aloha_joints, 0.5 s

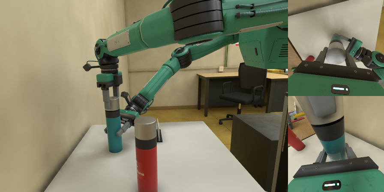R joints 68 -9 -120 41 -131 -19 -140, 708 251 84, 35 87 -34, 93 -37 0, 57. L joints 81 35 -90 75 84 -83 30, 705 245 202, 0 0 -100, -18 -98 0, 57. Torso joints 753. Camera 439 885 388, 20 -95 -23, -98 -20 -4
[1.413, 0.614, -1.568, 1.305, 1.464, -1.446, 0.519, 0.52, 1.195, -0.156, -2.103, 0.711, -2.278, -0.329, -2.450, 0.52, 0.753]

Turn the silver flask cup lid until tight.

[1.423, 0.614, -1.587, 1.303, 1.479, -1.435, -0.041, 0.37, 1.196, -0.157, -2.105, 0.710, -2.277, -0.329, -2.444, 0.36, 0.752]
